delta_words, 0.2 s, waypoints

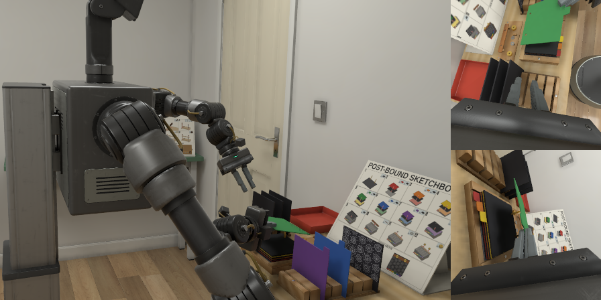R 144 433 1257, 57 20 79, 21 -97 10, 1. L 89 382 1500, 48 81 -34, -86 35 -37, 20. Base. Camera 544, 1 17 99, 100 -3 0

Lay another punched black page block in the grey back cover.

R left 1 down 12 away 1 tipaway 2 tipright 3 close 1 L right 18 down 2 away 34 tipnear 4 tipleft 9 B500500500
